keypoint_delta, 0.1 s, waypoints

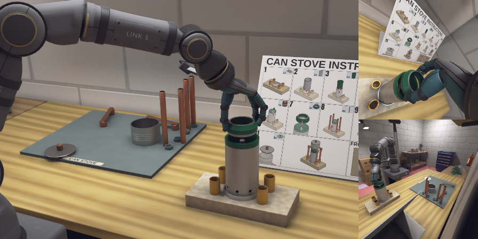R 114 373 923, 2 100 -1, 93 -1 36, 60, tips 13 2 104, 18 75 105, 3 75 105. Base. Camera 573, -2 36 93, 100 5 0

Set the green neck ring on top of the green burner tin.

R501502499515500506487500495t501517500i499490500m500494500 B500500500
